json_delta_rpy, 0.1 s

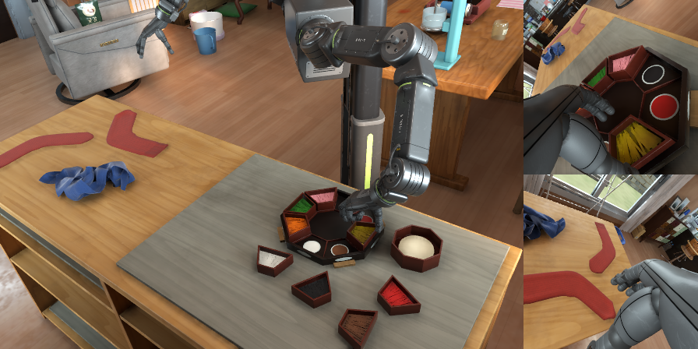R 565 -60 1135, 0 0 -100, 100 0 0, 81, tips 13 -10 103, 18 89 104, 3 90 105, -11 90 102, -24 88 86. L 63 634 928, -1 1 -100, -73 68 1, 67, tips 13 0 105, 20 -79 105, 5 -79 105, -8 -33 54, -18 -32 50. Base. Camera 312 1418 1681, -3 -80 -59, -99 10 -9

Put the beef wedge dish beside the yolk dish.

{"left": {"position": {"x": -2.2, "y": 16.5, "z": 5.4}, "rotation": {"roll": 0.0, "pitch": 0.1, "yaw": 5.8}}}
